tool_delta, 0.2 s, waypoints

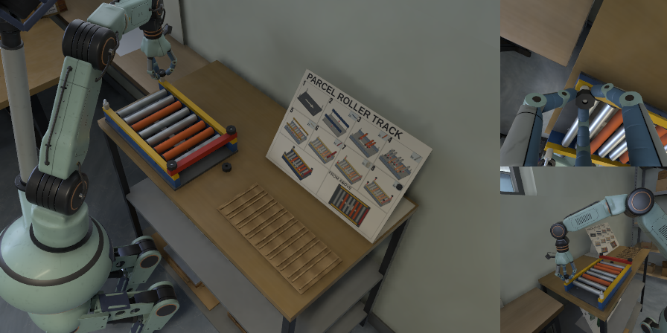R -304 1014 1326, 0 100 1, 61 0 -79, 26, tips 0 -21 145, 23 8 146, -16 9 145. Base. Camera 1108, 0 75 66, 100 0 0

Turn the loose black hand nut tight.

R500500500500500500506t500497500i502503500m497502500
